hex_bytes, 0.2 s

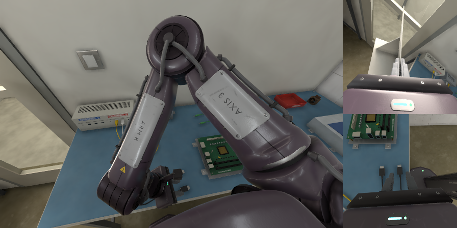R 28 539 138, 55 82 15, 27 0 -96, 33. L -675 220 29, -30 63 71, 72 -34 61, 3. Base. Head -25 46. Camera 598, 0 72 69, 100 0 0

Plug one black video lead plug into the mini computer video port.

7F17FC8E5800800800B3E800800800800800800FF7800800800800800
